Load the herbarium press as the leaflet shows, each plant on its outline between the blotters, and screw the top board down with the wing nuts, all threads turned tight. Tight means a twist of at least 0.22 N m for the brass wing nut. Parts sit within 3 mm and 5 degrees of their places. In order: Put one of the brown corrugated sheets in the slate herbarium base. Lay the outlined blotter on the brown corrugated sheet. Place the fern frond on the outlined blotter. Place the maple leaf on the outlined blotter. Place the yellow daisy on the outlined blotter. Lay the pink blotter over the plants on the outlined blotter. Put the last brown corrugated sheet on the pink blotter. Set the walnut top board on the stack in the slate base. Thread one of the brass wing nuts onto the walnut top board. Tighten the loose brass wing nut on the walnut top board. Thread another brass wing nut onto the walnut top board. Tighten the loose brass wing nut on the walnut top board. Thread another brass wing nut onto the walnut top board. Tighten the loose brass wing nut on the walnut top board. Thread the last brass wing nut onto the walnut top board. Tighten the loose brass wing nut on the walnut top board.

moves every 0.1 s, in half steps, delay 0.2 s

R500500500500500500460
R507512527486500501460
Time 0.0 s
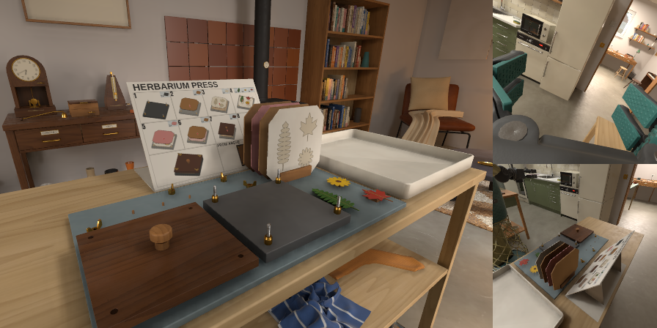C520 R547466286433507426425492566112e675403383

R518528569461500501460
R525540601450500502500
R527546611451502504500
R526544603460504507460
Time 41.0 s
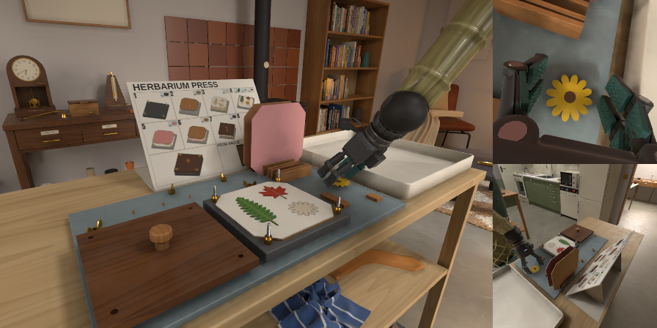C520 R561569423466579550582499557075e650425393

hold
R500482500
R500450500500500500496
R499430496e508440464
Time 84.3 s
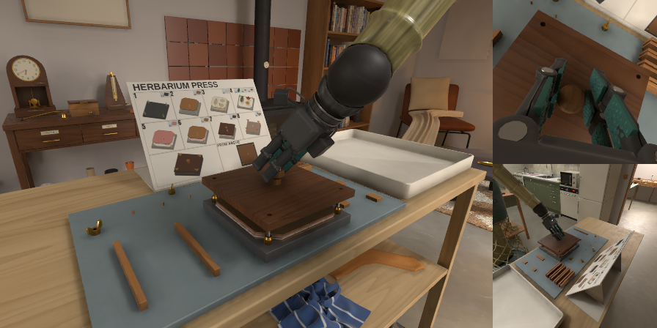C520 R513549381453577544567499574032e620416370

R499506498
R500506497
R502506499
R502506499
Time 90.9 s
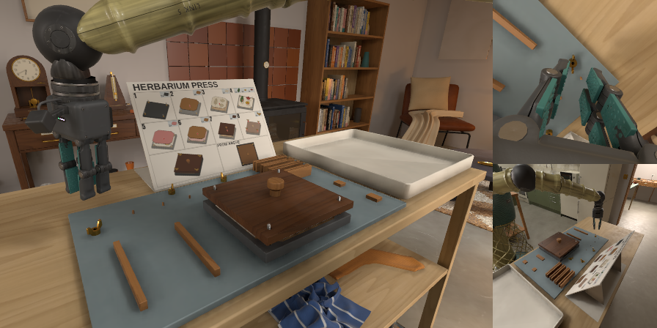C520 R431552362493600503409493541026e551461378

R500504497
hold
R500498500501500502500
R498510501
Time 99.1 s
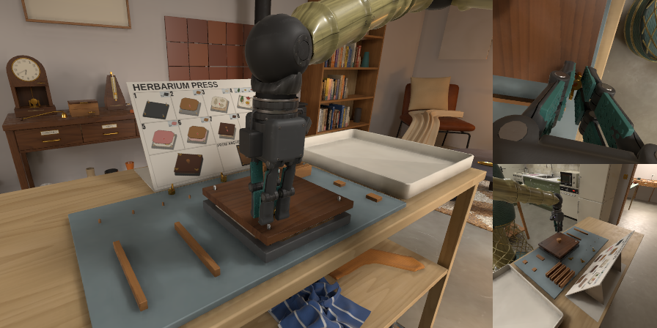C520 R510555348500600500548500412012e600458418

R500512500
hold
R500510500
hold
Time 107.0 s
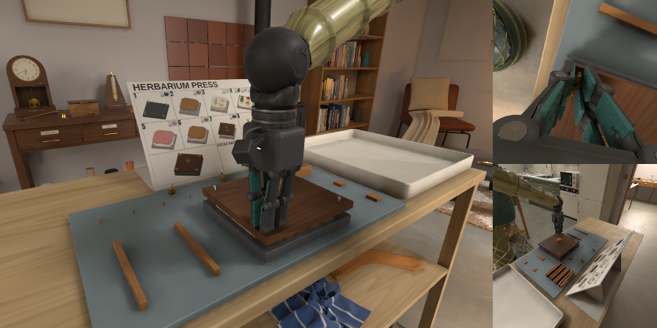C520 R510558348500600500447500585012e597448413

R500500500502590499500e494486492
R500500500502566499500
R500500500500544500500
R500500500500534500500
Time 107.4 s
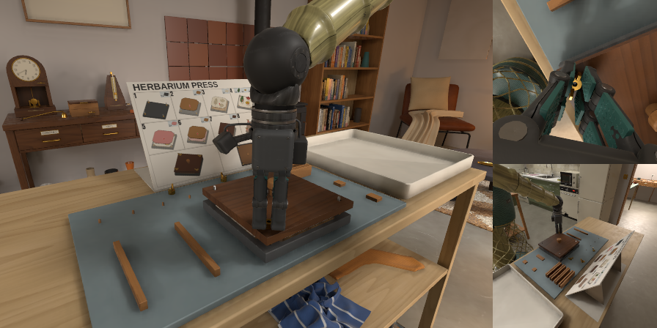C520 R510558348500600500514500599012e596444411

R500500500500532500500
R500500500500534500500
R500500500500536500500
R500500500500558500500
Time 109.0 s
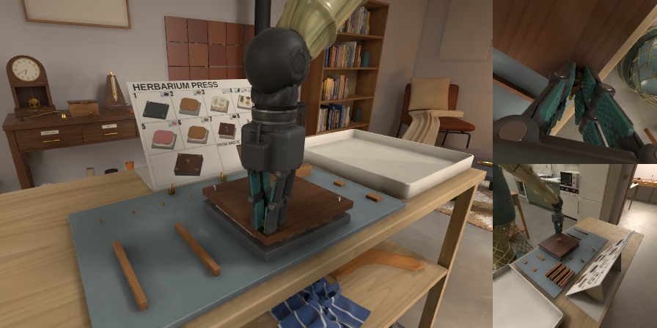C520 R510558348500600500580500439012e589423395

hold
R500500500500492500530
R500500500500478500500
R500500500500444500500
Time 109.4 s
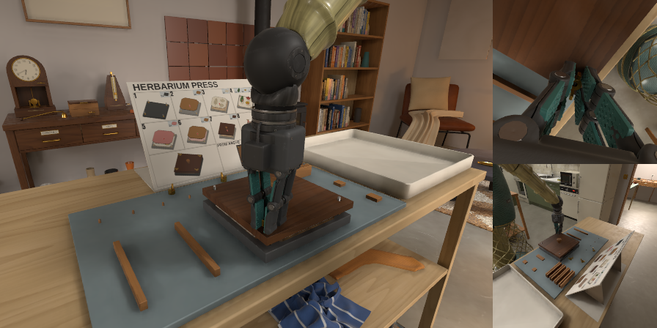C520 R510558348500600500580500440012e589422395

R499498498500410500500
R500500500500396500500
R500500500500398500500
R500500497500398500500
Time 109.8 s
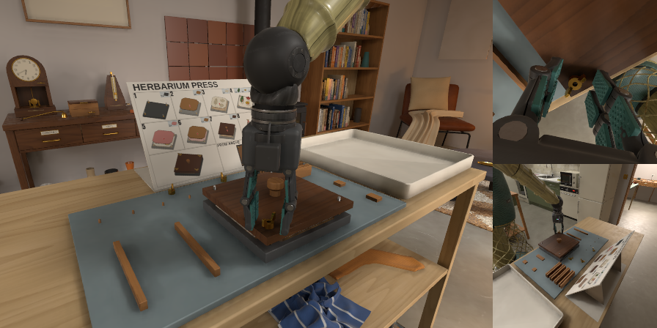C520 R510558348500600500599500486042e590427399

R502500499500398500500
R500500500500398500500
R500500500500396500500
R500500500500398500500
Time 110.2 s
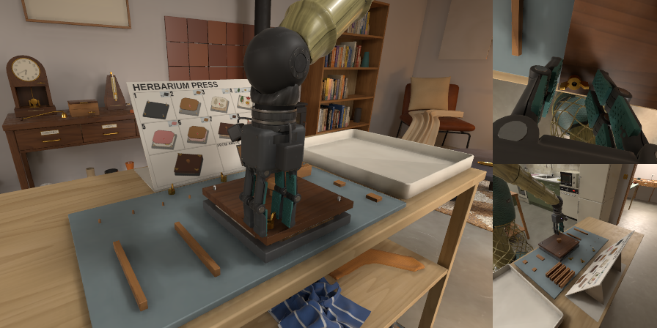C520 R510558348500600500580500560042e593434404

R499500498500398500500
R502502499500398500500
R499500498500400500500
R500500500500398500500
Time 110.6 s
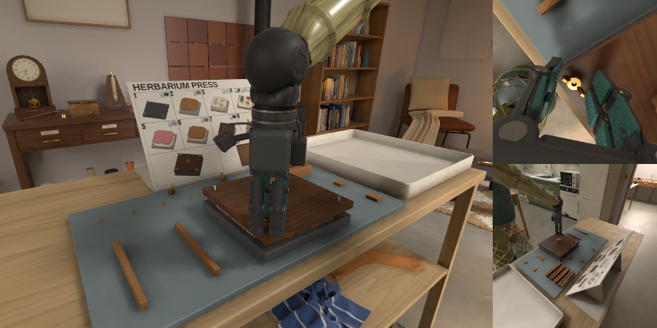C520 R510558348500600500513500599042e594439408

R499500498500398500500e510526517
R502500499500398500500
R500500500500398500500
R499500498500396500500
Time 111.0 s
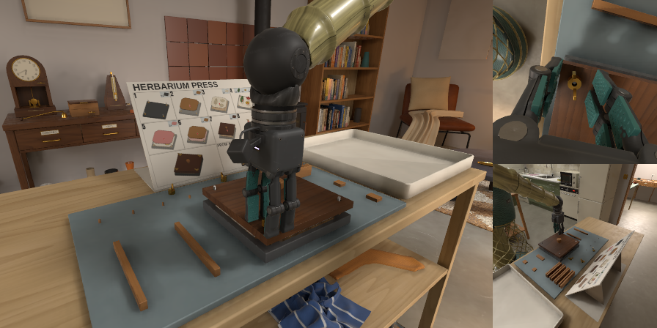C520 R510558348500600500440500580042e596445411

R499498498500396500500
R502500499499396498500
R502500499500398500500
R500500500500400500500e504520509
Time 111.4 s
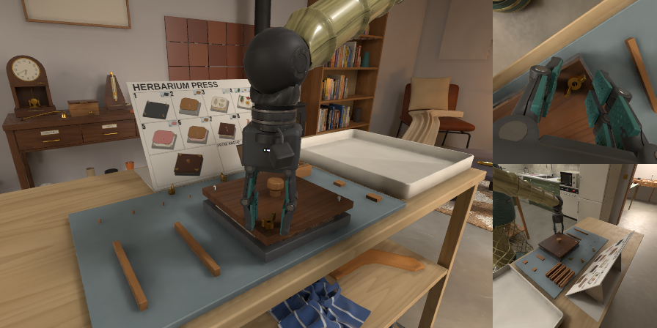C520 R510558348500600500401500512042e597448413

R500500500500398500500
R499500498500398500500
R499500498500398500500
R500500500500398500500
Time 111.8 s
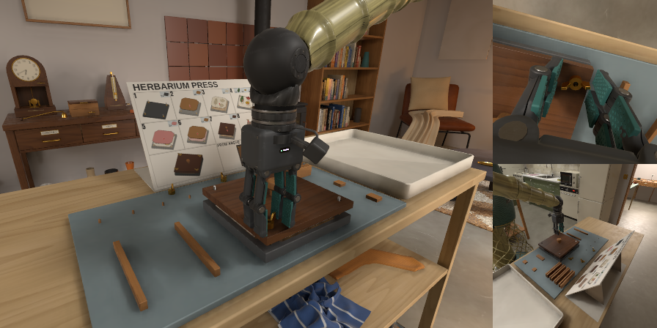C520 R510558348500600500421500439042e598453415

R502500499500398500500
R502500499500396500500
R500500500500398500500e506516508
R499500498500398500500
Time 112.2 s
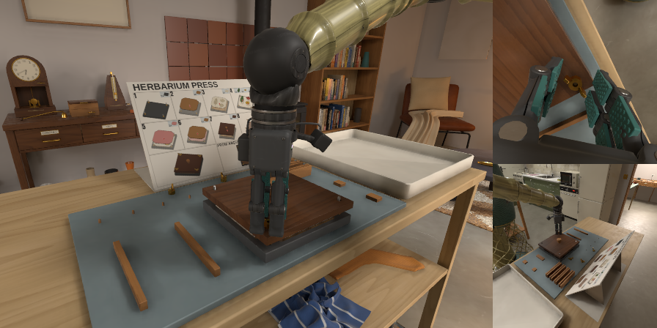C520 R510558348500600500488500401042e598455416

R499498498500428500500
R500500500500472500500
R502500499
hold
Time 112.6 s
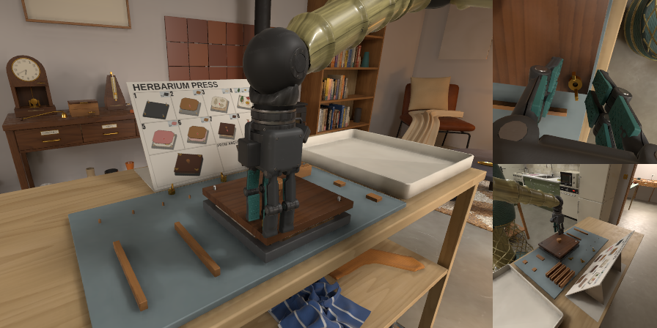C520 R510558348500600500547500412042e599458417

hold
hold
R499500498500504500472
R499500498500510500500
R500500500500520500500
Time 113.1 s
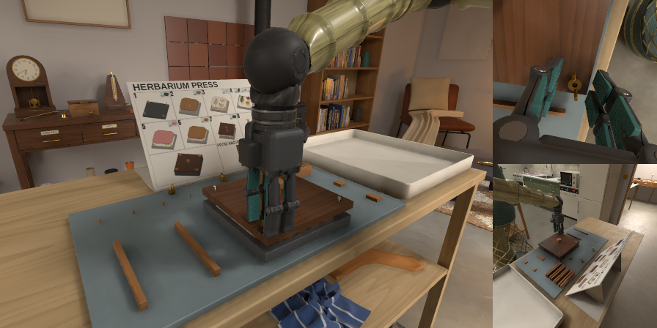C520 R510558348500600500547500412042e599458417

R500500500500536500500
R500498500500564500500
R500498500500588500500
R500498500502598499500e498492497
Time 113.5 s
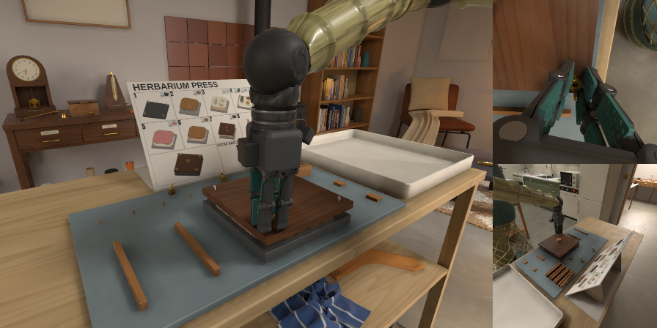C520 R510558348500600499532499405015e599457417

R500498500502600499500
R500500500500602500500
R500500500500600500500
R500500500500602500500
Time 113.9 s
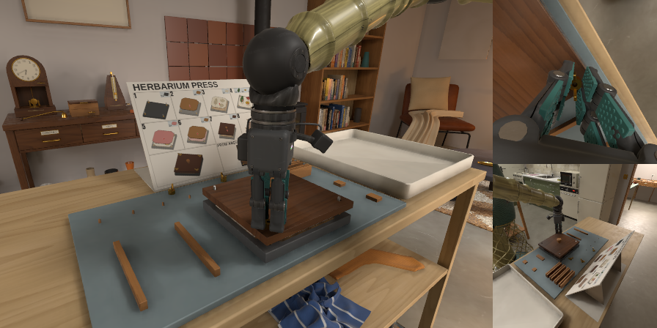C520 R510558348500600500462500407015e598455416

R500500500500600500500
R500498500502600499500e495488494
R500498500502600499500
R500500500500602500500
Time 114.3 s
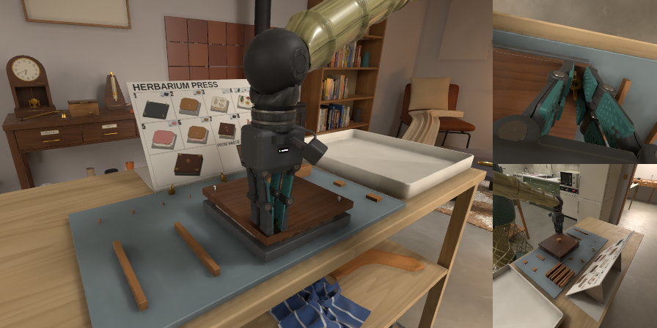C520 R510558348500600499408500460014e598451415

R502500499500600500500
R502498499500602500500
R499498498500602500500
R500498500502588499500e495490494
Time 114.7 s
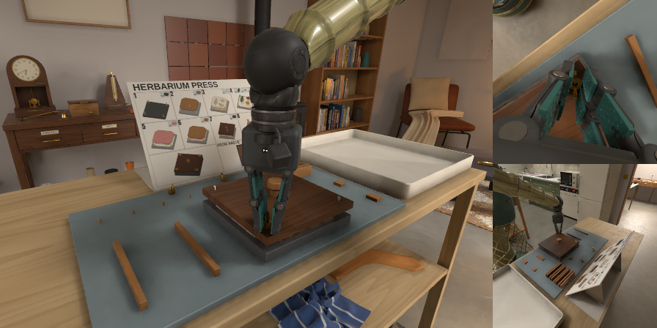C520 R510558348500600499406500535015e597448413

R500498500500562500500
R500500500500542500500
R500500500501534502500
R499500498501534502500
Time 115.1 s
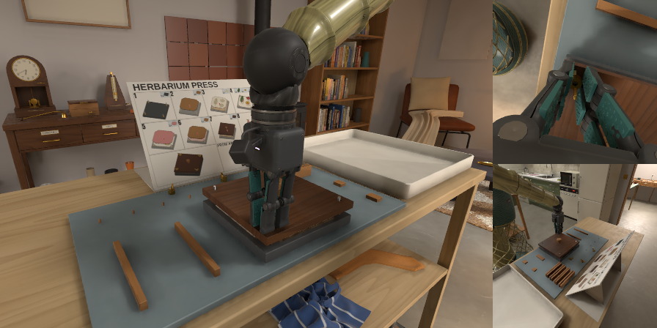C520 R510558348500600499447501585015e596446412

R499500498500534500500
R500498500500538500500
R500498500500560500500
R500498500502586499500
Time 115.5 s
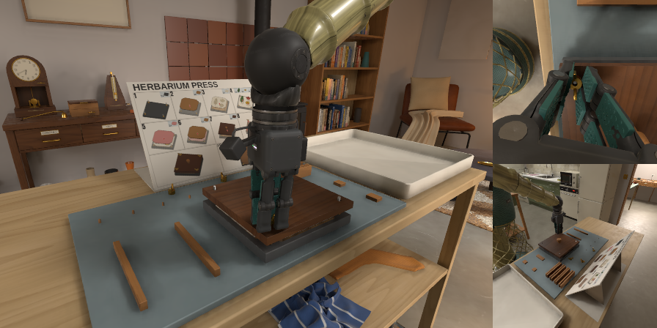C520 R510558348500600499471500596014e596444411

R500498500502600499500
R500500500500598500500
R500500500500578500500
R500500500500552500500
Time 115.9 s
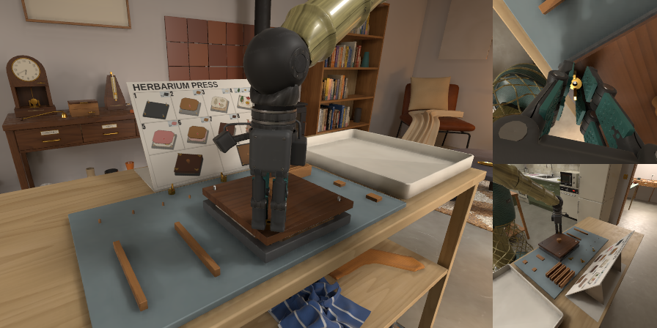C520 R510558348500600500530500595015e594440408

R500500500500538500500
R500498500500534500500
R500498500500534500500
R500498500502534499500
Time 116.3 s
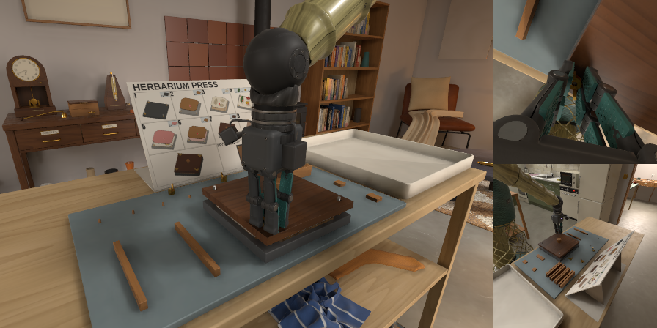C520 R510558348500600499569501572014e594436406

R500500500502550499500
R500500500500578500500
R502500499500596500500
R502498499500602500500e492468476
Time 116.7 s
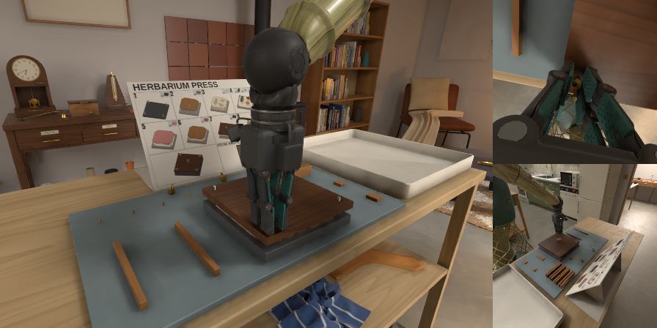C520 R510558348500600500588500547015e592433404

R499498498502606499500
R500498500502606499500
R500498500500580500500
R500498500500538500500
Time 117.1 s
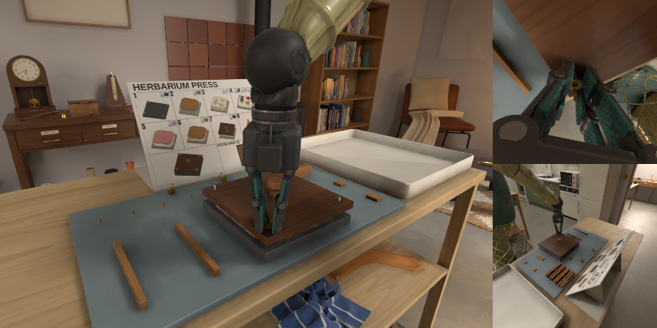C520 R510558348500600499596500472015e590427399

hold
hold
R499500498500456500527
R499500498500412500500
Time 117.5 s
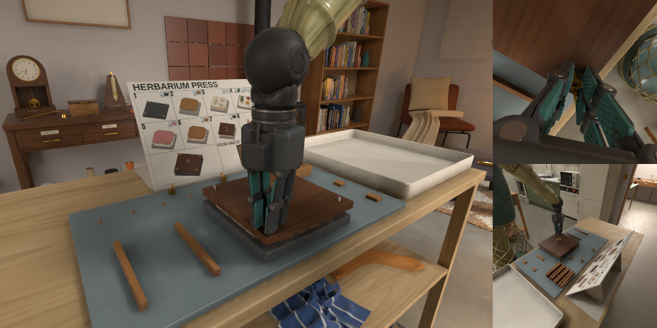C520 R510558348500600499579500439014e589423395

R501500502500396500500
R500500500500396500500
R500500497501396502500e513538531
R500500497500396500500
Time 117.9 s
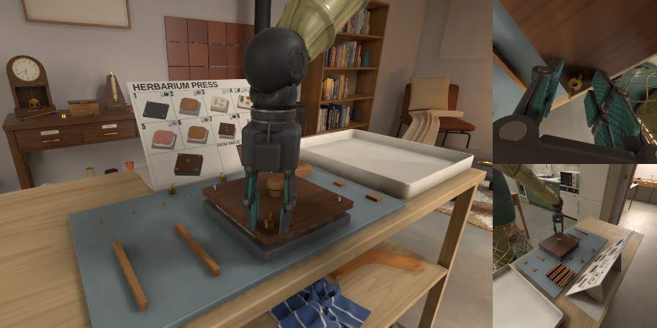C520 R510558348500600500599500488041e591428400

R500500500500398500500
R500500500498398501500
R502500499498396501500
R500500500500396500500
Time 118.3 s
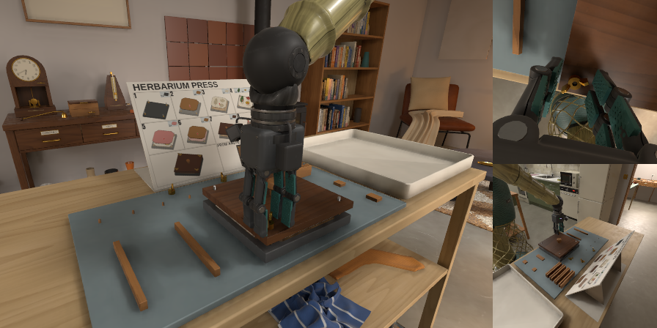C520 R510558348500600500578500562042e593436406

R500500500500398500500
R499500498500398500500
R502500499500396500500
R499500498500398500500
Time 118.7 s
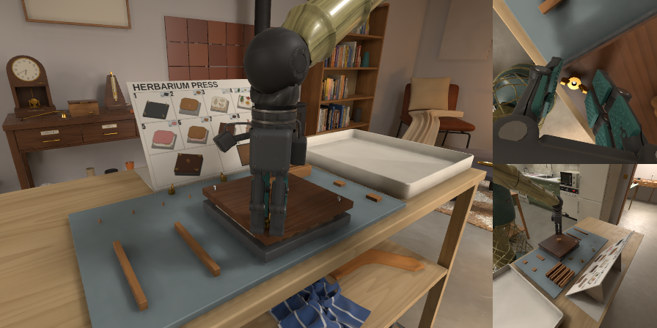C520 R510558348500600500510500599042e595441409

R500500500500402500500
R500500500500400500500e507524512
R500500500500402500500
R499500498500402500500
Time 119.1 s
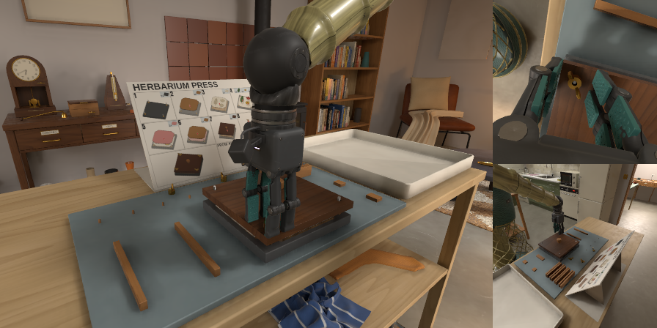C520 R510558348500600500437500578042e596445412

R500500497500400500500
R500500497500400500500
R500498500500400500500
R500500500500402500500
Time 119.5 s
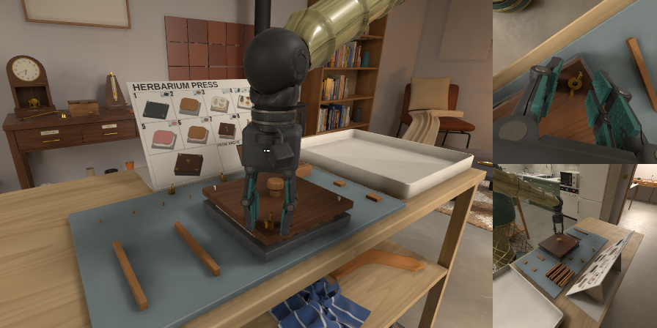C520 R510558348500600500401500513042e597450414

R500500500500402500500e504520509
R499500498500402500500
R500500500500402500500
R500500500500400500500
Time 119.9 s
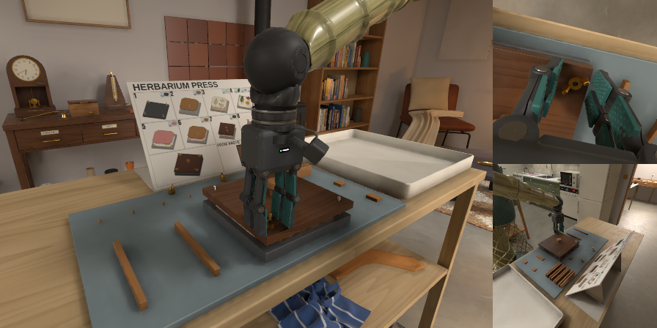C520 R510558348500600500419500441042e598453415

R502500499500400500500
R502500499500400500500
R499500498500400500500e501516504
R499500498500404500500
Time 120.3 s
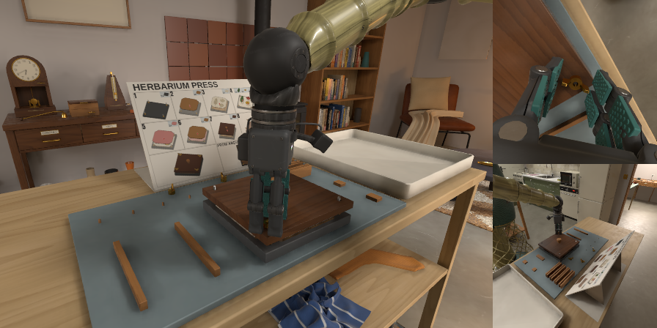C520 R510558348500600500482500402042e598456417

R500500500500436500500
R502500499500476500500
hold
R499500498500500500500
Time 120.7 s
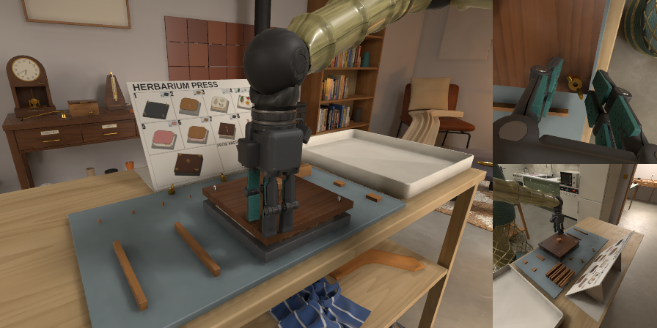C520 R510558348500600500546500411042e599458417

hold
R500498500500500500473
R502498499500504500500
R502500499500508500500
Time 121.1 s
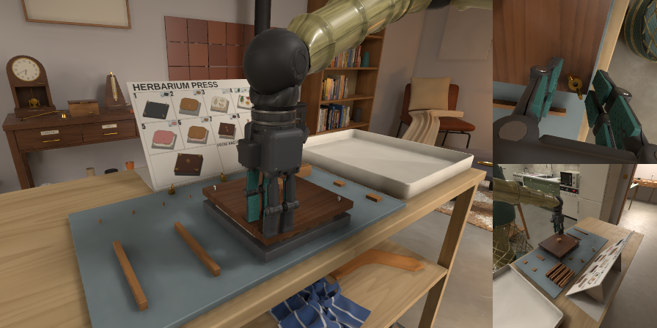C520 R510558348500600500548500412042e599458417

R500500500500518500500
R499500498500532500500
R499500498500558500497
R500500500500584500500
